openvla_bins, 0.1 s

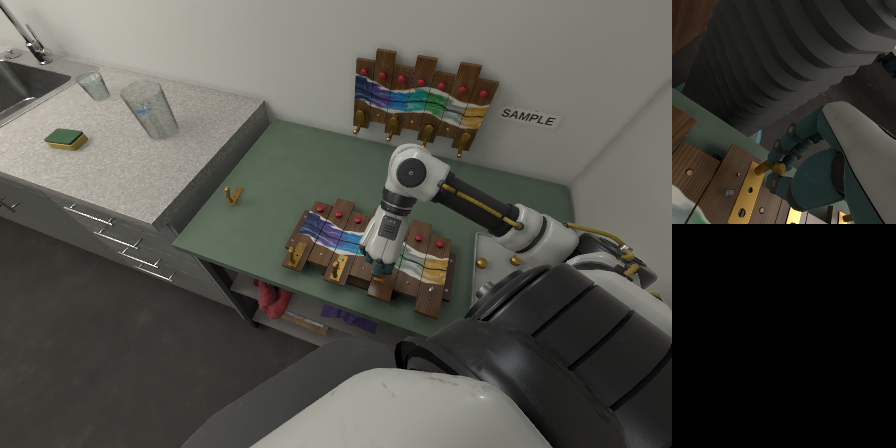R 101 87 627, -4 54 84, -36 77 -52, 7, tips 16 34 124, 24 56 126, 6 57 125, -10 43 55, -22 41 51. Base. Head -31 54. Camera 685, 0 -59 -81

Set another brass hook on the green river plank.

129 133 129 126 129 126 0 128 128 128 128 128 128 128 128 128 128 128 128 128 128 128 128 128 128 128 128
